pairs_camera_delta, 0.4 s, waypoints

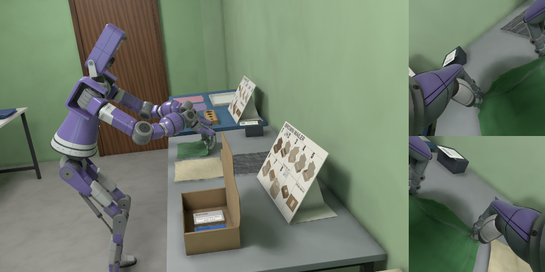R 31 60 2073, 11 94 33, 99 -14 4, 0, tips 15 37 125, 21 50 126, 4 49 125, -12 47 122. L 18 2 2244, 11 94 33, -99 14 -5, 0, tips 15 -38 125, 22 -50 126, 3 -46 125, -13 -47 121. Base. Camera 779, -9 -94 -33

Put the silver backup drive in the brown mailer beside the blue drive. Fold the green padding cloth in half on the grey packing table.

R: position x=-46 y=-33 z=-14 rotation rx=+0.5 ry=+1.1 rz=-3.1 thumb thumb_x=+4 thumb_y=+33 thumb_z=-16 index index_x=-2 index_y=-21 index_z=-10 middle middle_x=+1 middle_y=-9 middle_z=-5 ring ring_x=+0 ring_y=+0 ring_z=+0 | L: position x=-46 y=-33 z=-14 rotation rx=+0.2 ry=+1.0 rz=-3.1 thumb thumb_x=+4 thumb_y=-34 thumb_z=-17 index index_x=-4 index_y=+21 index_z=-10 middle middle_x=+2 middle_y=+7 middle_z=-4 ring ring_x=+0 ring_y=+0 ring_z=+0 | base forward=+0 left=+0 turn_left=+0.0
